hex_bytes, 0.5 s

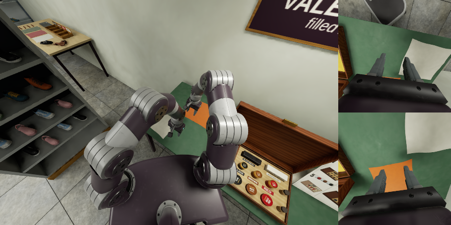R 170 700 496, 0 100 1, -80 0 60, 50. L 45 700 329, 0 100 1, -80 -1 60, 49. Base. Head -8 55. Camera 1672, 0 82 57, 100 0 0

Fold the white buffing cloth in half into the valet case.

80A8067FB80080080079180A8067FE8008008007A7B6DBA8804800800
